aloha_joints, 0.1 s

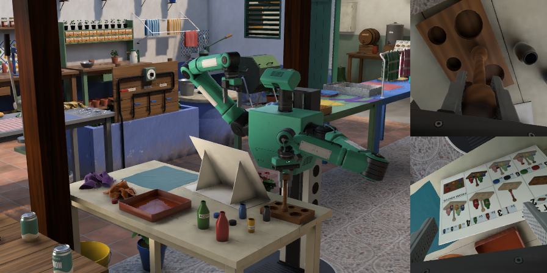R joints 154 39 -98 114 -29 100 -86, 304 -135 441, -4 1 -100, 30 96 -1, 110. L joints 82 61 -66 130 98 -105 -52, 425 265 148, -1 1 -100, 85 -52 -1, 31. Torso joints 521. Base. Camera 2233 1486 887, -71 -66 -24, -68 73 -1
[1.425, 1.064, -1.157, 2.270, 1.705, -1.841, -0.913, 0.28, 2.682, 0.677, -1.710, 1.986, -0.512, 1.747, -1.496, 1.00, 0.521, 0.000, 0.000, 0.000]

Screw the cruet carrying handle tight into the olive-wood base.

[1.414, 1.065, -1.161, 2.274, 1.692, -1.834, -0.948, 0.00, 2.682, 0.676, -1.710, 1.984, -0.513, 1.747, -1.497, 1.00, 0.520, 0.000, 0.000, 0.000]
